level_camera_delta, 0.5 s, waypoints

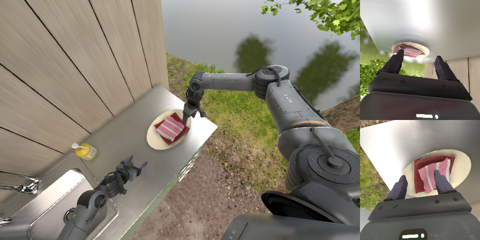R 55 767 450, -12 99 -12, -68 -17 -71, 70. L -227 784 194, 26 71 66, -93 0 36, 81. Base. Camera 915, 0 87 50, 100 0 0

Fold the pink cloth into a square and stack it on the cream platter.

done
